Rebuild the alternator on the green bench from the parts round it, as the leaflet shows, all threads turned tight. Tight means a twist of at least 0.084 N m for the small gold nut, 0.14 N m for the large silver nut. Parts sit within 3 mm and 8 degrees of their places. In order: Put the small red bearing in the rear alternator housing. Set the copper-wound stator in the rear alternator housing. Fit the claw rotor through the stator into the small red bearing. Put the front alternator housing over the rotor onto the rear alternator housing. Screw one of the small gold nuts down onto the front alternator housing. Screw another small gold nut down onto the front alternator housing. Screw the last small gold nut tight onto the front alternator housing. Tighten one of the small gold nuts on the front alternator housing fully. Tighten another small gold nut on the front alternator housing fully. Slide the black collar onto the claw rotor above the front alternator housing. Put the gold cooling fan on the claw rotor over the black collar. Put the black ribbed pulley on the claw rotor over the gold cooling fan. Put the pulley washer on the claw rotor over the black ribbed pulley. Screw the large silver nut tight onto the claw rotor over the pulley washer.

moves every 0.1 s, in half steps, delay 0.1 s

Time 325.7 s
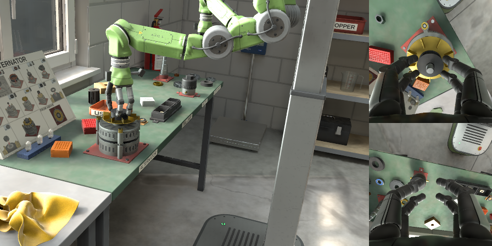C521 R528595737500600500492500400023t518481646i518520647m482519646r482481647e573555679 L453617573500600500553500415050t519533647i518467646m482467647r482532647e530554569

Li500501500
L502498500r500501500
L502496500
L502488498
L502478498
L502466500i500499500
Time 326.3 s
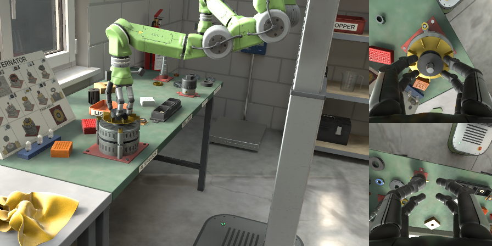C521 R528595737500600500492500400023t518481646i518520647m482519646r482481647e573555679 L453616573500600500553500415050t519533647i518467647m482467647r482533647e530553569

L502458500
L504460499
L504470497
L502480500
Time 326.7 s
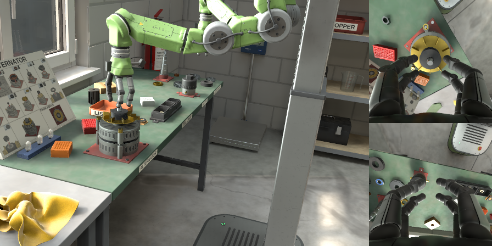C521 R528595737500600500492500400023t518481646i518520647m482519646r482481647e573555679 L453607573500600500553500415050t519533647i518466646m482467647r482533647e530550569

hold
hold
hold
Lt499501500m500499500r500501500
Lt499507502i500494502m500494502r500506502
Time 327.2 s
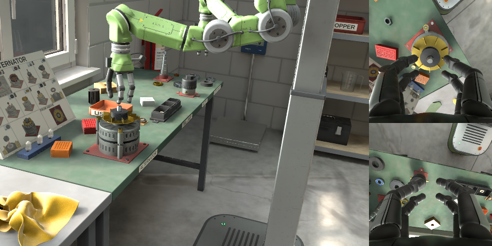C521 R528595737500600500492500400023t518481646i518520647m482519646r482481647e573555679 L453606573500600500553500415051t519533647i518466646m482467647r482533647e530549569

Lt500520503i500481503m500481503r500519503
Lt500532502i500468502m500468502r500532502
Lt500530499i500466498m500466498r500534498
Lt500520498r500524497
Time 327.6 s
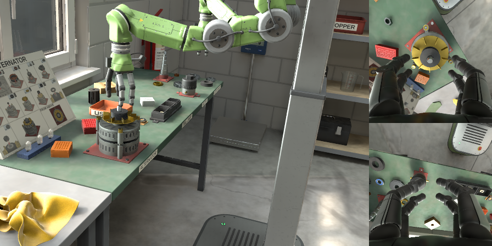C521 R528595737500600500492500400023t518481646i518520647m482519646r482481647e573555679 L453606573500600500553500415109t518563649i518438650m482438650r482562650e530549569

Lt500513497m500488497r500512497
Lt500507498
hold
Lt500496500i500503500m500502500r500498500
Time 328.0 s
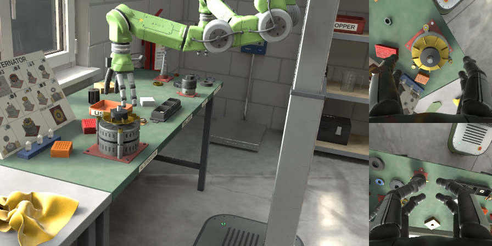C521 R528595737500600500492500400023t518481646i518520647m482519646r482481647e573555679 L453606573500600500553500415126t518575647i518427647m482426647r482574647e530549569

L502498510t500489500i500508500m500508500r500492500
L505498524500504500500t500487500i500512500m500511500r500488500
L507500545500508500500t500489500i500511500m500511500r500489500
L511500567500512500500t500493499i500511499m500510499r500490499
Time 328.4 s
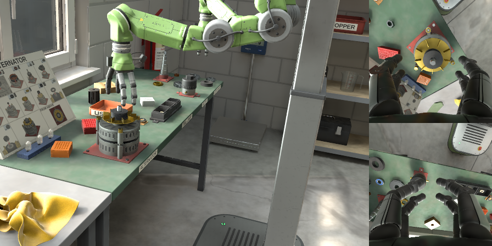C521 R528594737500600500492500400023t518481646i518520647m482519646r482481647e573555679 L454606579500600500550500414108t518562647i518438647m482437647r482562647e530549570

L513504585500514502500t500494500i500511500m500510500r500489500
L515510593502516502500t500495500i500511500m500511500r500489500
L515518593502516500500t500494500i500512499m500512500r500488500
L515528593502516500500t500493500i500512495m500511498r500489496
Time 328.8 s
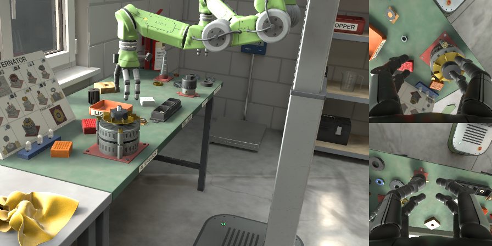C521 R528595737500600500492500400023t518481646i518520647m482519646r482481647e573555679 L457608599499600500540500408088t518555647i518451647m482450647r482550647e530549575

L514540589502516500500t500492500i500512490m500511493r500489492
L513546585502514500500t500492500i500513485m500512487r500488486
L514554581502514500500t500492497i500505493m500512486r500489487
L514558579502514500500t500491493i500504493m500504493r500496493
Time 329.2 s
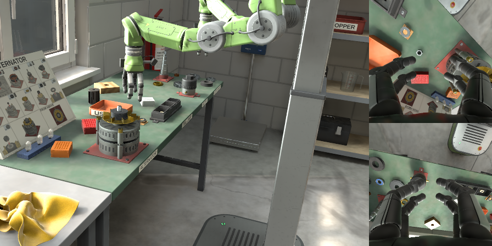C521 R528595737500600500492500400023t518481646i518520647m482519646r482481647e573555679 L460619618500600500529500404062t518545646i518467634m482466635r482534634e528552582

L512560577500514502500t500491489i500502497m500503495r500497496
L511560575500512502500t500489487r500499499
L511562565502510502500t500488494i500507498m500508496r500492496
L508562551502510502500t500502501i500501500m500501499r500500499
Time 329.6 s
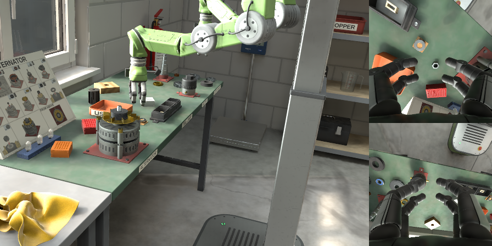C521 R528595737500600500492500400023t518481646i518520647m482519646r482481647e573555679 L462632635500600499520499402046t518531633i518470631m482470630r482530630e523555590

L506558531t500501499i500499500r500501500
L503550516502502502500t500498498i500504498m500504499r500497499
L501538504t500489496i500514494m500514495r500486495
L500522498t500499498i500498501m500498501r500501501
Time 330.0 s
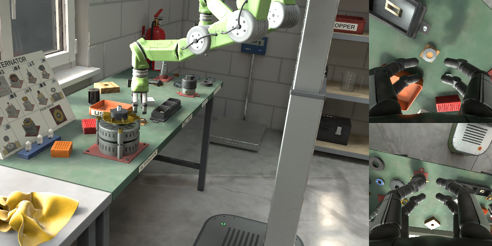C521 R528595737500600500492500400023t518481646i518520647m482519646r482481647e573555679 L463644640500600500517500401038t518529632i518475629m482475629r482525628e521557594

L501510496t500502498i500494502m500494502r500506502
Lt500505499
L502498498
hold
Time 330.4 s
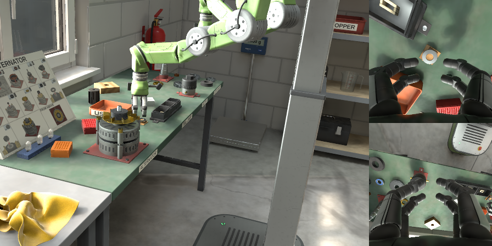C521 R528595737500600500492500400023t518481646i518520647m482519646r482481647e573555679 L463645640499600500517500402045t518531631i518470630m482470631r482531630e521558594

hold
hold
hold
L501498496
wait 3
L500500500500510498500
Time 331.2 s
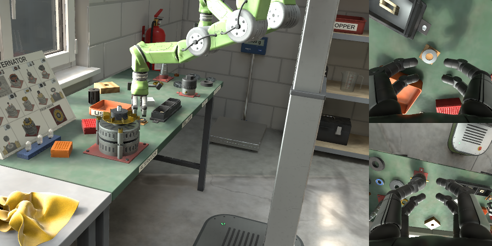C521 R528595737500600500492500400023t518481646i518520647m482519646r482481647e573555679 L463645640499600500517500402046t518531631i518469630m482469631r482531630e521558594

L498500502500520498500
L499500504500530500500
L499504506500540500500
L499512506500540500500
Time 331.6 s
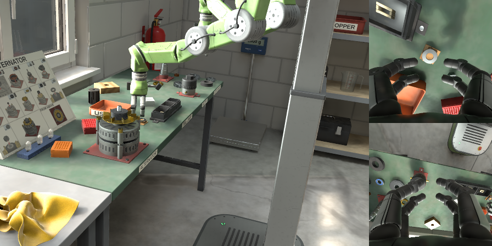C521 R528595737500600500492500400023t518481646i518520647m482519646r482481647e573555679 L462645641500600500499500400046t518531631i518469630m482469631r482531630e519557596

L499520504500534500500
L500524500502520500500
L500522498502508500500
L500516498
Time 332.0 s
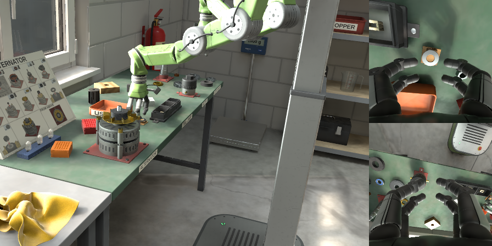C521 R528595737500600500492500400023t518481646i518520647m482519646r482481647e573555679 L462650642501600500478500402046t518531631i518469630m482469631r482531630e517558597

L502508498
hold
L502500498
hold
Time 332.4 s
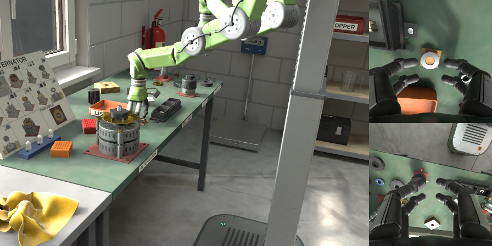C521 R528595737500600500492500400023t518481646i518520647m482519646r482481647e573555679 L462652642501600500478500402046t518531631i518469630m482469631r482531630e517558598

hold
Lt500499500i500503500m500503500r500498500
Lt500497500i500505500m500505500r500495500
Lt500497500
Lt500495500i500505500m500505500r500495500
Lt500495500i500505500m500505500r500495500
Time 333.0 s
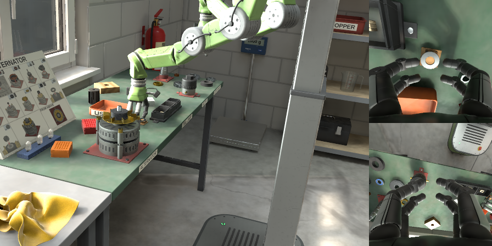C521 R528595737500600500492500400023t518481646i518520647m482519646r482481647e573555679 L462652642501600500478500402039t518528631i518474630m482474631r482527630e517558598

Li500505500m500505500r500495500
Lt500497500i500505500m500505500r500495500
Lt500497500i500505500m500505500r500495500
Lt500499500i500502500m500505500r500495500
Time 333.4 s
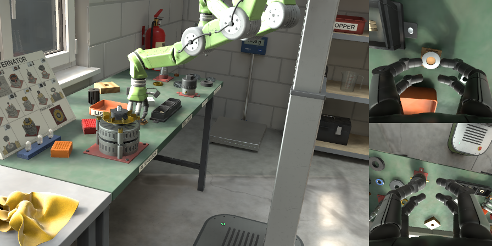C521 R528595737500600500492500400023t518481646i518520647m482519646r482481647e573555679 L462652642501600500478500402030t518524631i518478631m482479631r482521630e517558598

Lt500502499i500500499m500505500r500495500
Lt500502499i500500499m500505500r500495500
Lm500505500r500495501
Lm500505500r500495500
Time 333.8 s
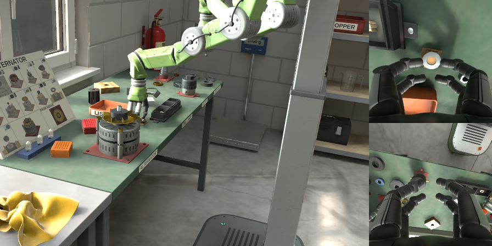C521 R528595737500600500492500400023t518481646i518520647m482519646r482481647e573555679 L462652642501600500478500402031t518525630i518479630m482485631r482516630e517558598

Lm500505500r500495500
Lm500505500r500495500
Lm500505500r500495500
Lm500505500r500495500
